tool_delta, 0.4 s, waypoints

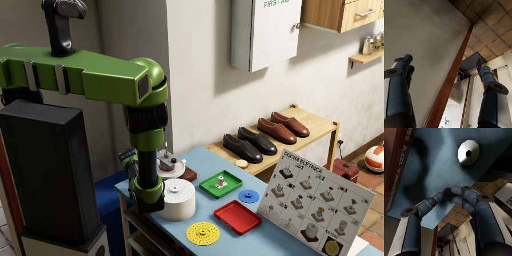R -277 1249 1637, -4 100 -4, -19 -5 -98, 14, tips 0 -16 144, 12 14 146, -12 15 146. L -855 1017 1924, -21 88 43, -37 33 -87, 126, tips 0 75 145, 12 -74 147, -12 -74 147. Base. Camera 2129, -1 49 87, 100 2 0

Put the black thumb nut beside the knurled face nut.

R499500502500500500508t500495500i500505500m500505500 L500500500500500500500 B500500500
